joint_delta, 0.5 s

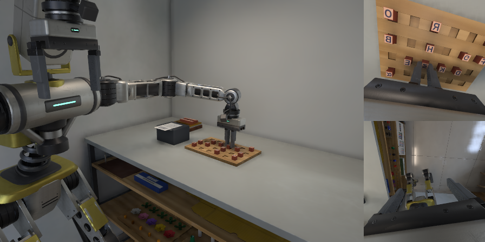R joints 150 36 -107 104 -40 99 -116, 313 -135 336, 0 0 -100, 0 -100 0, 110. L joints 88 70 -93 69 -89 86 -109, 457 519 31, 0 0 -100, -95 32 0, 15. Torso joints 294. Base. Camera 724 -478 396, -43 87 -25, 89 45 0

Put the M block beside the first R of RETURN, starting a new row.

L539520519517492556526485 B500500500
